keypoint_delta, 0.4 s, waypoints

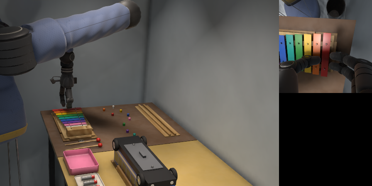R -337 673 1794, 2 100 -6, -38 6 92, 24, tips 0 -25 160, 15 21 161, -15 21 161. Base. Camera 719, 2 31 95, 100 -6 0

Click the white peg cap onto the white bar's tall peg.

R546482528509502520495500489t500506497i500495498m500495498 B500500500
